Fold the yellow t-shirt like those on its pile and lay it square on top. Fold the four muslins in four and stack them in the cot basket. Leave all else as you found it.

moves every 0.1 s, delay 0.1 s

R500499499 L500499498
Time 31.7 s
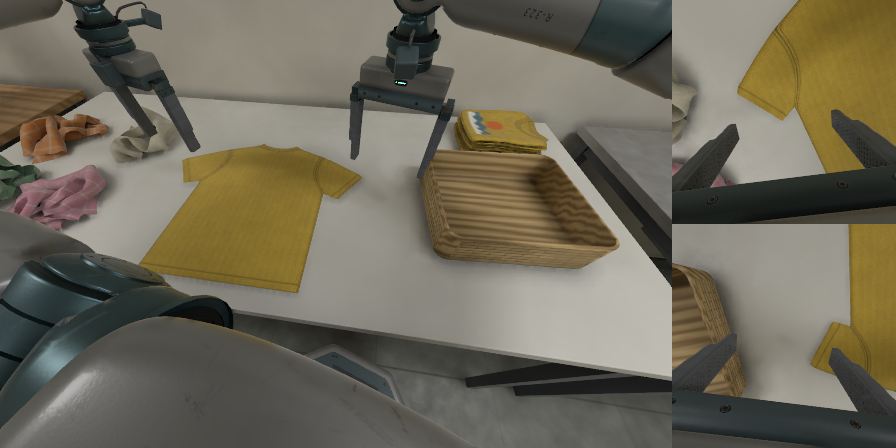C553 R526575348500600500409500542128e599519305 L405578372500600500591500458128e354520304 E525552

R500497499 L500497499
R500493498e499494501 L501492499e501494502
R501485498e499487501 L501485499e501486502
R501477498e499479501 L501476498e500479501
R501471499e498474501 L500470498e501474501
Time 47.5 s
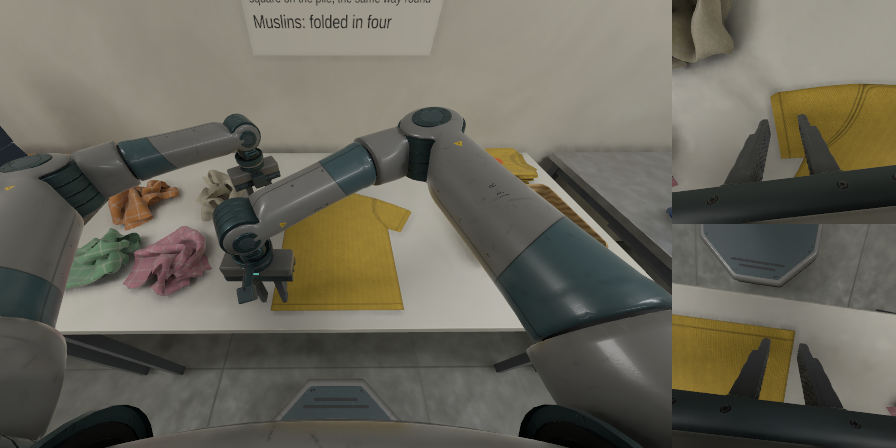C550 R463635310500600500400500500038e540551342 L444636384500600500585500553039e382563325 E500549

R501509498 L500509499
R501511498 L500511499
R501511498 L500511499
R501511499 L500510499
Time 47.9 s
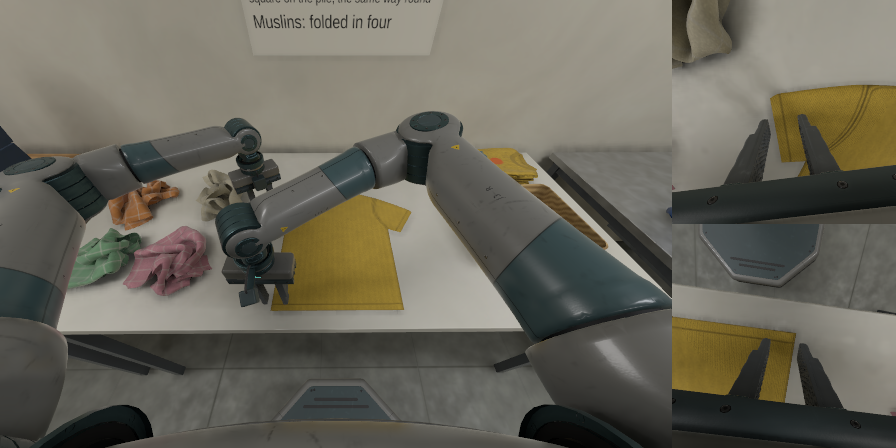C550 R463638310500600500400500500038e540553342 L443639384500600500585500553039e382564325 E500549

R501510499 L500509499
R500508499 L501508499
R500506499 L501506499
R500504499 L501504499
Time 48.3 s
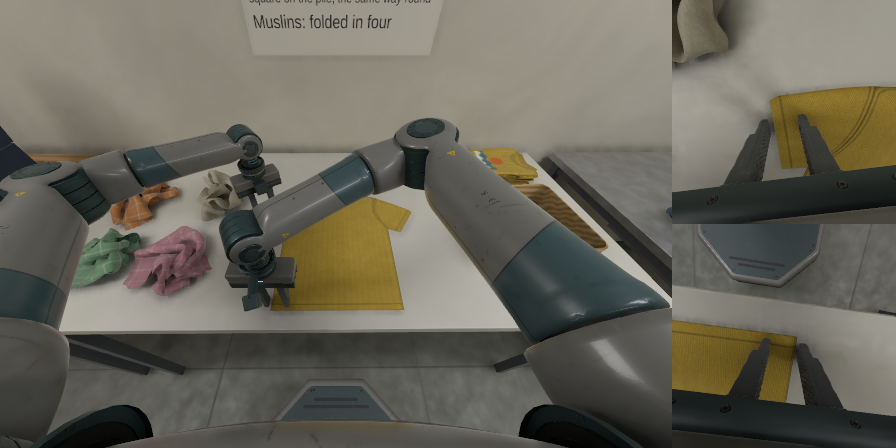C550 R463642310500600500400500500038e539556341 L443642384500600500585500553039e382566325 E500549

L500502499
R501502499
hold
hold
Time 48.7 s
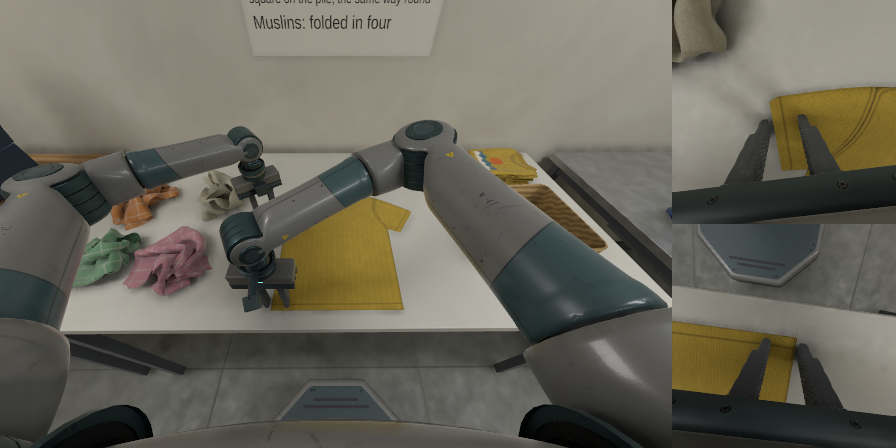C550 R463643310500600500400500500038e539557342 L443643384500600500585500553039e382567325 E500549

R502501499500500501495 L501501500500500500494
R503501499500500501491 L502501500500500500490
R504500499 L503501501
R504501499500500501493 L504501501500500501493
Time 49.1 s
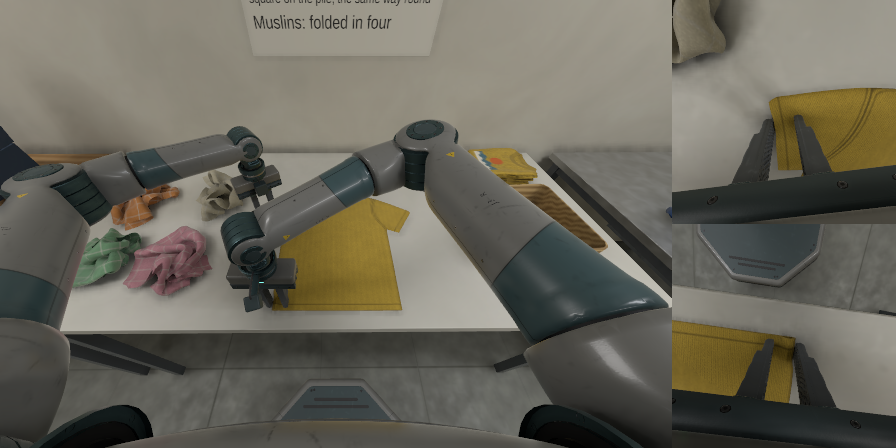C550 R463643310500600500400500500029e540557342 L443643384501600500585499553029e382567325 E500549

R505501499 L504501501
R505501499500500500496 L504501501500500501496
R505501499 L504501500
R505501499500500500496 L504501500500500500496
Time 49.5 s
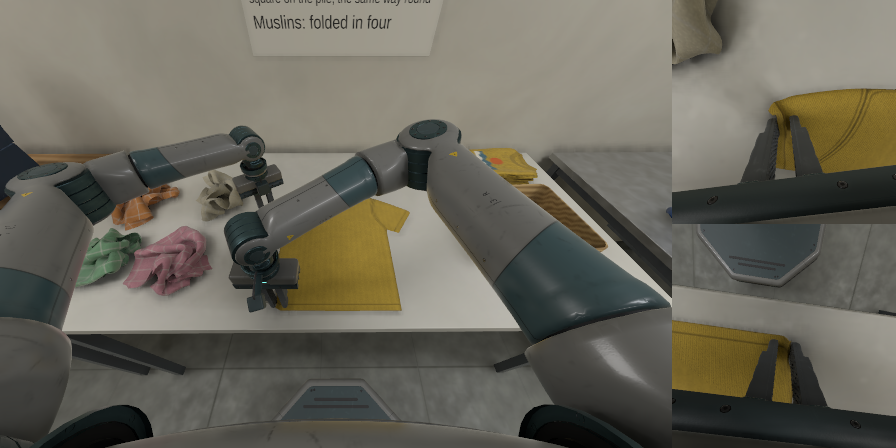C550 R465643310500600500400500500018e541557342 L444643385500600500585500553018e383567326 E500549

R505501499 L504501501
R505501499500500500496 L504501501500500500495
R505501499 L504501501
R505501499500501500497 L504501501500500500497
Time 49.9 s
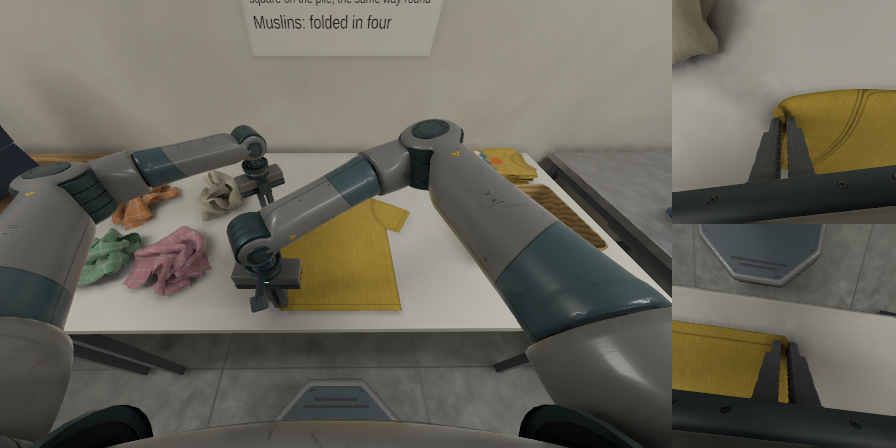C550 R466643310500600500400500500010e542556342 L445643386500600500585499553008e384567327 E500549

R505501499 L504501501
R505501499 L504501501500500500503
hold
hold
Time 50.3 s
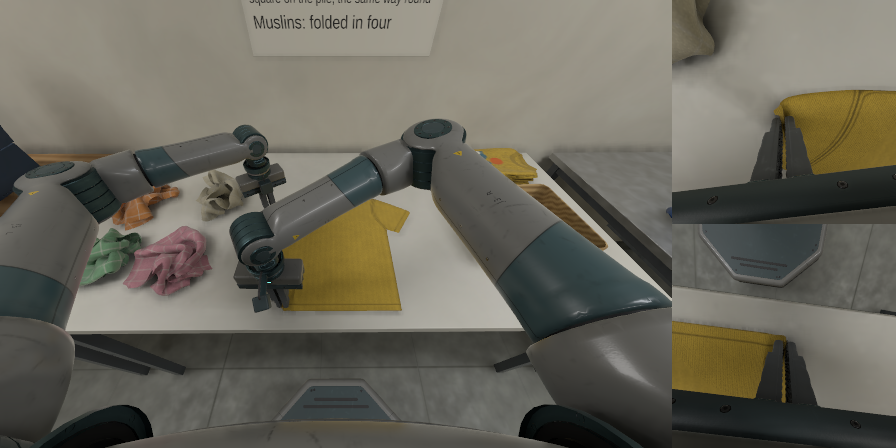C550 R467643310500600500400500501005e543556342 L446643386500600500585499553006e385567327 E500549

hold
L501501499500500500495
hold
hold
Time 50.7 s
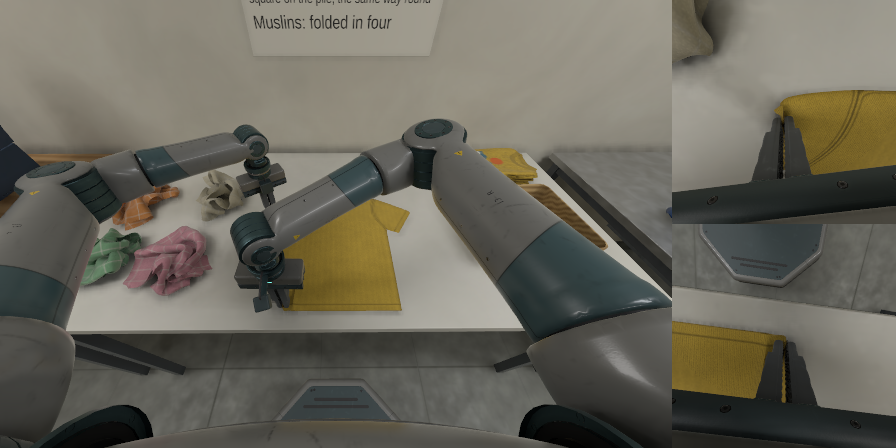C550 R467643310500600500400500501005e543556342 L447643386501600500585499553004e385567327 E500549

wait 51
R502499499 L502498499499501501500
R503497499500500501500 L502495499
R503496499 L503490499500503502500
R502494499500500502500 L503485499500505503500
R502493499500500503500 L505480499500508503500e507486506
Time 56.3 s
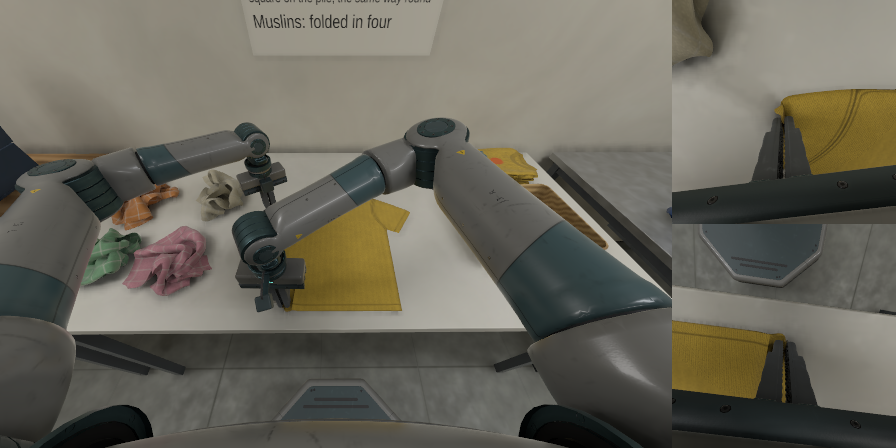C550 R468642310499600500400499501005e544556342 L447642386500600500585501552004e386567327 E500549

R502491499500500504500 L506477499500509504500
R504491499500500505500 L509475499500510505500
R504490499500500505500 L513473499499511505500
R506490499500500505500 L516473498499512505500
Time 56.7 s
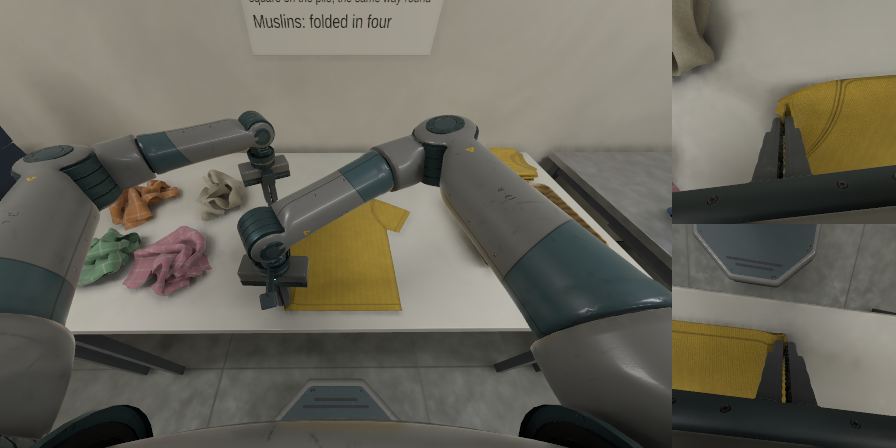C550 R468639310494600500400494501005e547555343 L449634386495600500591505542004e388561330 E500549

R506490499500500505500 L519473499499513505500
R507491499500500506500 L522475499499513506500
R508492499500500506500 L525477499498512506500
R509493499500500506500 L527480498498512506500
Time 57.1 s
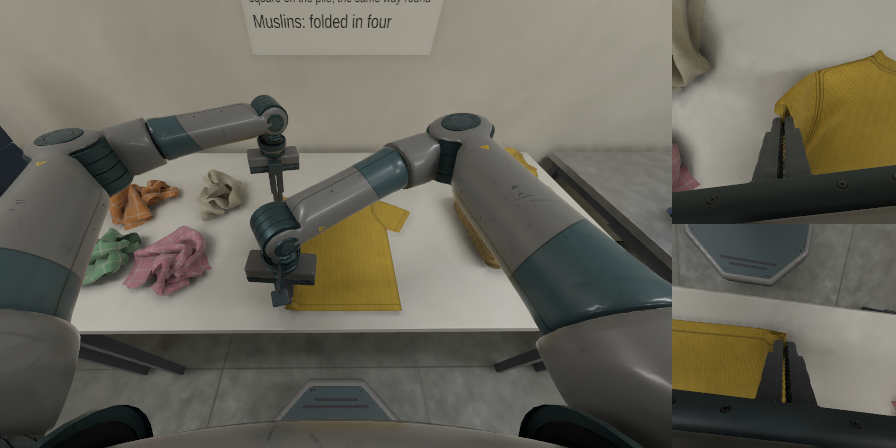C550 R470636310488599500401488501005e553554343 L455625386488599500595511528004e395556333 E500549

R509493499500500505500 L529481498498512506500
R509493499500500505500 L531484498498512505500
R510494499500500505500 L533486499498512505500e538488512
R511495499500500505500e524502499 L534489499498512505500
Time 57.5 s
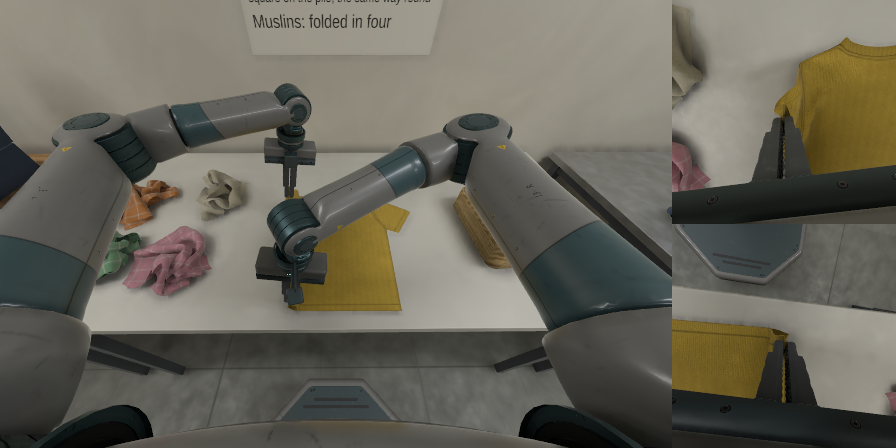C550 R473634310482598500402482501005e560555343 L465619386482598500597518514004e406552338 E500549

R511496498500500505500e525503499 L535492499498512505500
R511497499500500505500e524503498 L535494499498512505500
R510499498500500505500e524504498 L534497498498512505500
R509499499500500505500e522506497 L530499499498511505500
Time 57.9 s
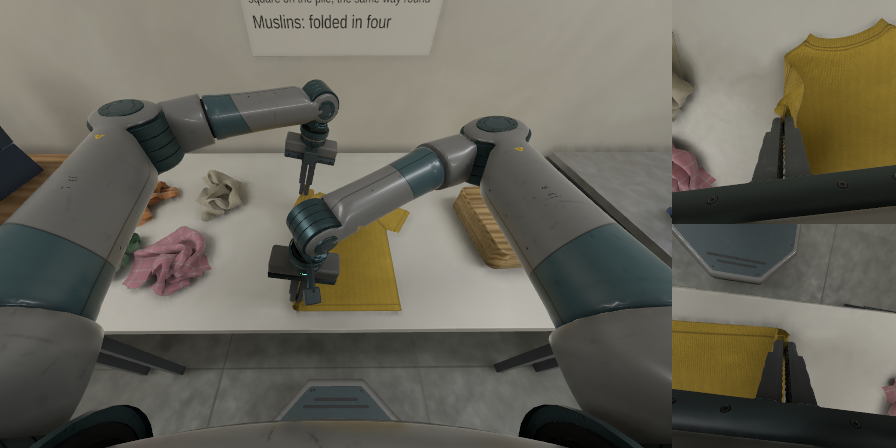C550 R476633310476597500403476501005e568555343 L477617386476597500597524500004e419548341 E500549

R507499499500500504500e520504498 L525501499498509504500
R506500499500500503500e516504498 L518501499498506503500
Re511503499 L511501499499504502500
L505500499
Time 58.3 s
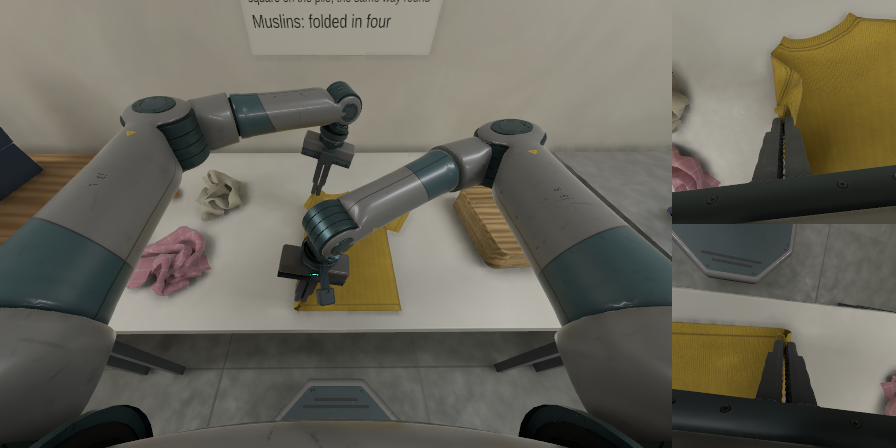C550 R478633310471596500404471501005e574556342 L484617386472596500595528490004e430548343 E500549

hold
R500499499
hold
hold
hold
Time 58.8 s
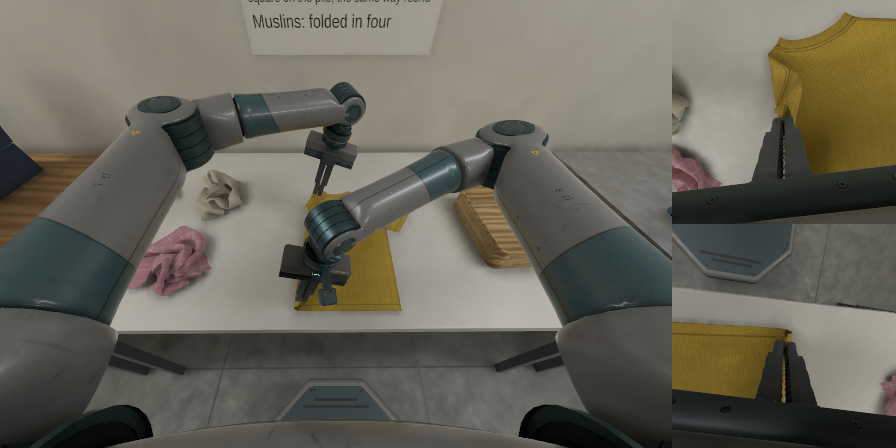C550 R479633310471596500404471501005e575557342 L486617386471596500595529488004e432548343 E500549

hold
R499500498
L499499499
hold
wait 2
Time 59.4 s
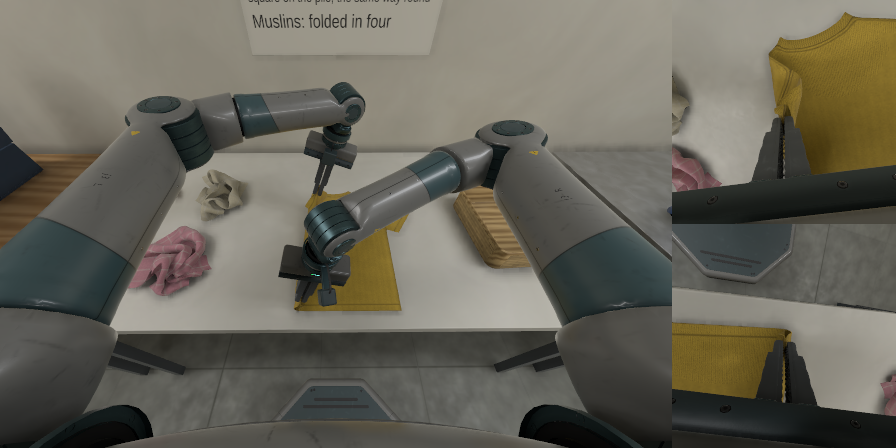C550 R479633310471596500404471501005e575557342 L486617386471596500595529488004e432548343 E500549

R500499499
L501499499
R501499499 L503500499500502500500
R502500499500500501500 L507501498499503501500
R504500499500500503500 L513503498498505502500
R506501499500500504500 L519505498498507503500
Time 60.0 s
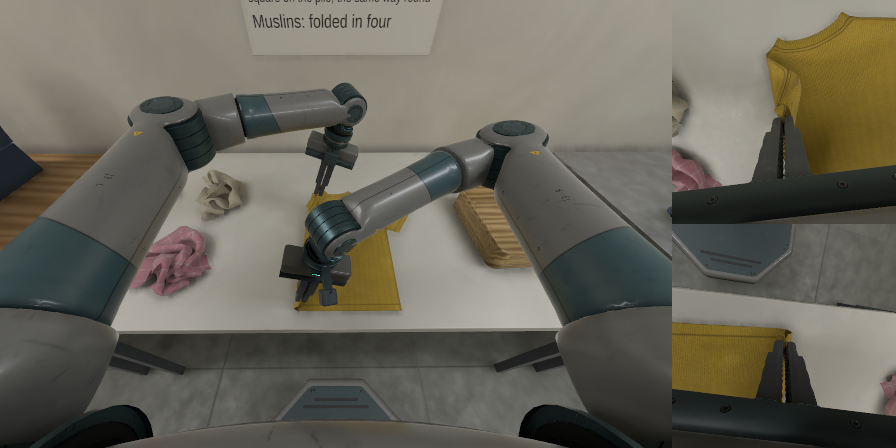C550 R479633310470596500404470501005e576557342 L487618386470596500595529486004e433548343 E500549

R508502499500500504500 L524508499497509504500
R508502499500500504500 L526511499497511505500
R507503499500500505500 L526514499497511505500
R507504499500500505500 L524516499497511505500
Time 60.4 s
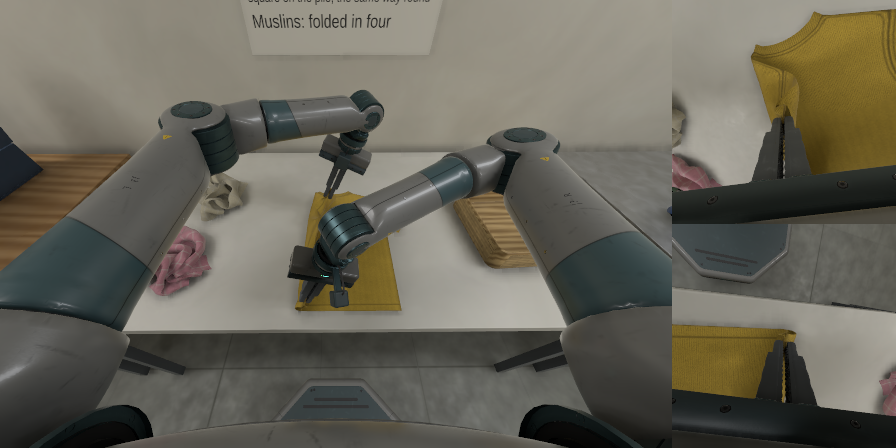C550 R481634310466594500406466501005e581559341 L495621386466594500591533475004e443550343 E500549

R506505499500500505500 L521517499496511505500
R506505499501500505500 L519519499496511505500
R504505499500500505500 L516520498496511505500
R504506499500500505500 L513521498496511505500
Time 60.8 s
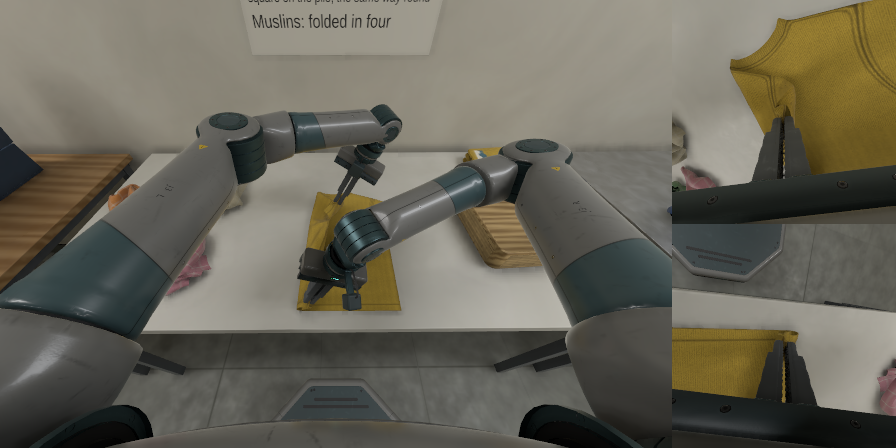C550 R484635310460592500408460501005e588563339 L502627386460592500585537462003e455554342 E500549

R502506499500500505500 L510520498496510504500
R502506498500500504500 L506519499496509504500
R501504499500500503500 L504516499497508503500
R500503499500500503500 L502513499497507503500
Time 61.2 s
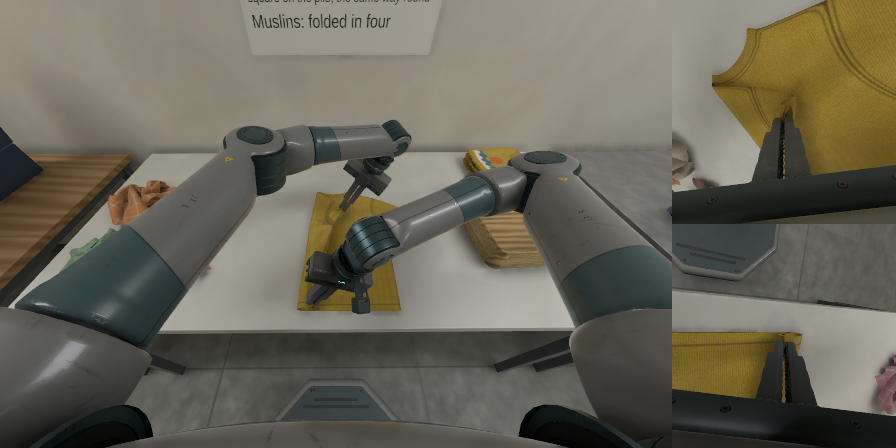C550 R485638310455589500411455501005e594568337 L506634386455589500578539451003e464559340 E500549

R499502499 L500509499
L499506499499503501500
hold
hold
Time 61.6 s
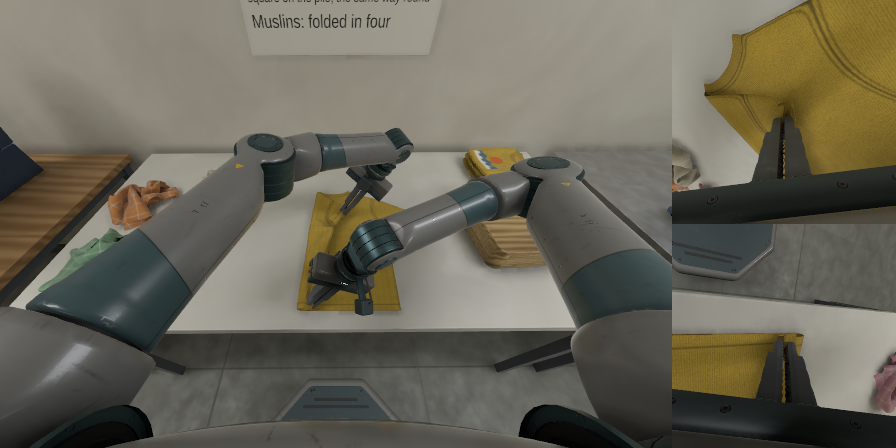C550 R485638310453588500412453501005e596570335 L506638386453588500574540446003e468561339 E500549

L499499499
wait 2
L499498499
L497496499
L495492499
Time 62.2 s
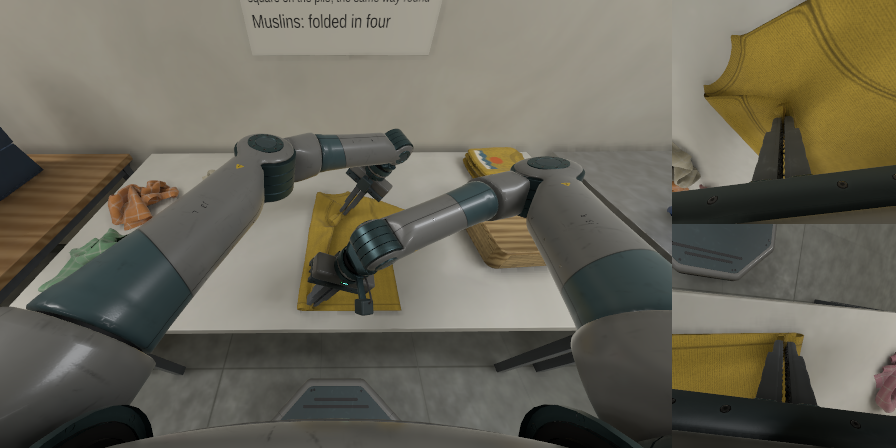C550 R485638310453588500412453501005e596570335 L506638386453588500574540446003e468562339 E500549

L493489499
L491485499
L489483499e490487503
L485480499
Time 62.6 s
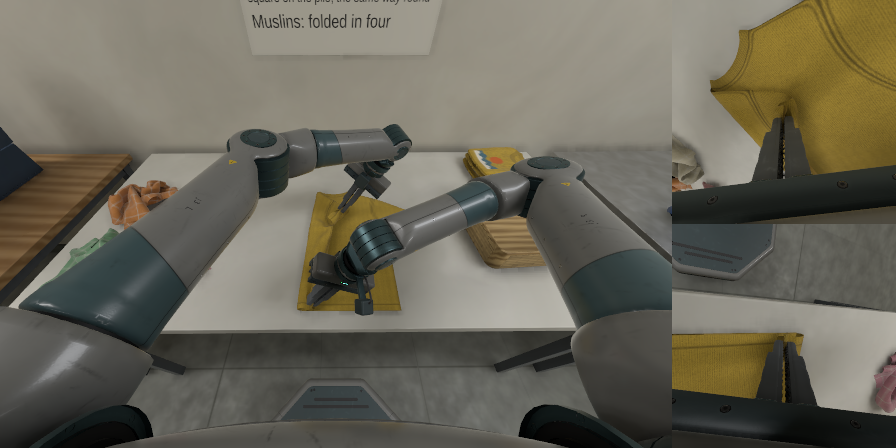C550 R485638310453588500412453501005e596570335 L504635386453588501574540446003e465560340 E500549

L483479499
R499500499e501499500 L481479499e483483504
Re501499500 L479480500e483480503
L477482500e481480503
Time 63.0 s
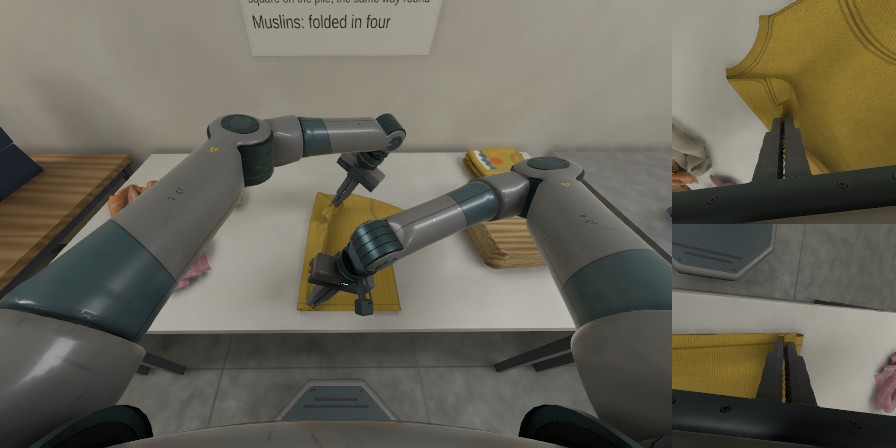C550 R485639310453588500412453501005e596570335 L499629386453588501574540446003e459554342 E500549

L474484499
L470485500e475484503
L467486500e474481502
L467487500e475480501
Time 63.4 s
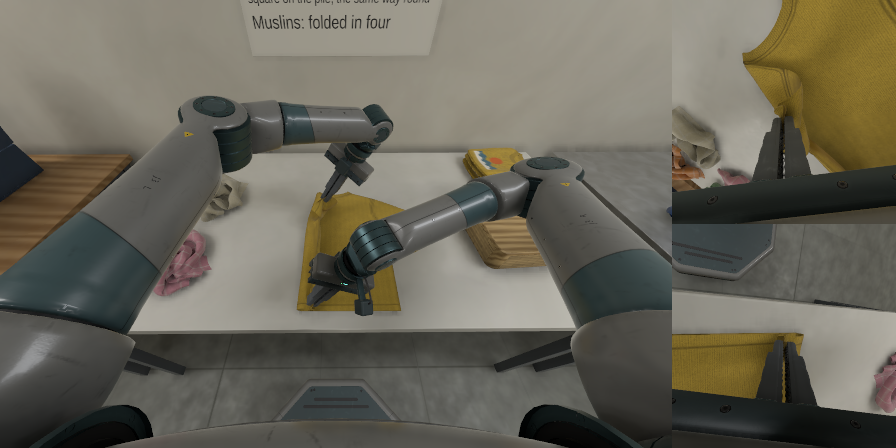C550 R485639310453588500412453501005e596570335 L490623386453588501574540446003e451548343 E500549

L470489500
L478492500
L488495500
L504500500
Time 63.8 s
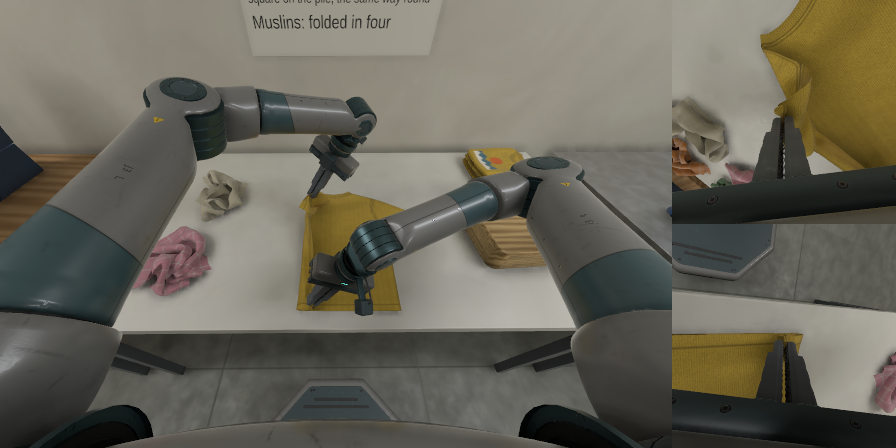C550 R485639310453588500412453501005e596570335 L481620387453588501574539446003e441541343 E500549

L518505500
L526510500
L526512500
L524515499
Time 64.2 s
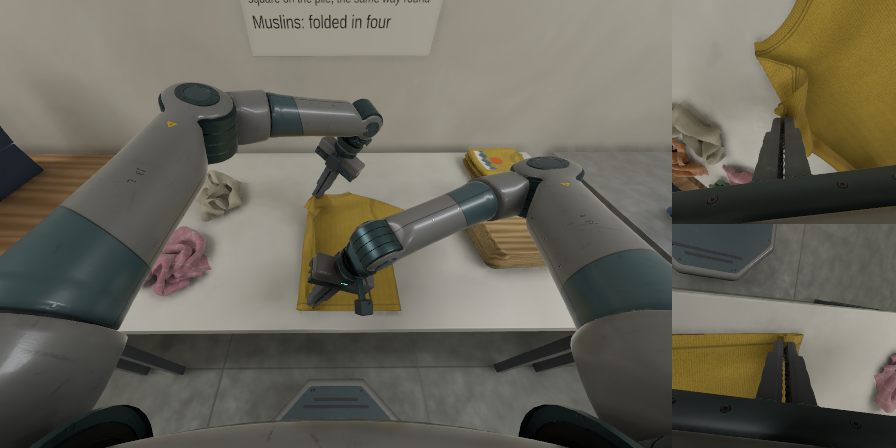C550 R485639310453588500412453501005e596570335 L486622387453588500574539446003e446543343 E500549

L522516499
L519518499
L517519499
L515520499
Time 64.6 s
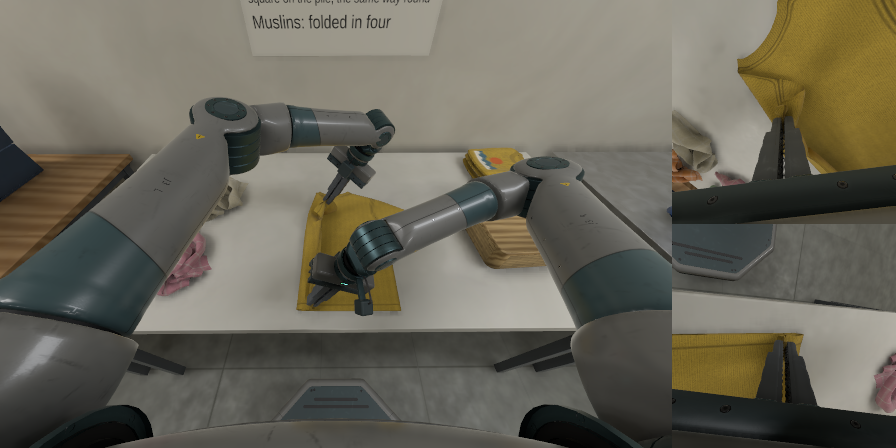C550 R485639310453588500412453501005e596570335 L493628387453588500574540446003e454548342 E500549

L513519499
L510518499e517513497
L507515499
L505513499
